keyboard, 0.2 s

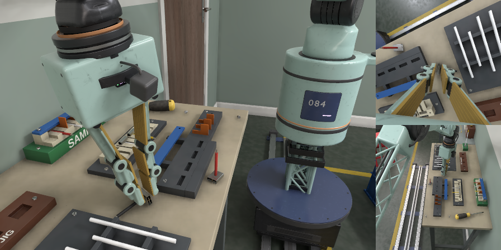R -84 299 357, 11 99 10, -73 15 -67, 16. Base. Camera 336, -1 46 89, 100 2 0

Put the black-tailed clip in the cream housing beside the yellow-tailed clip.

> x16
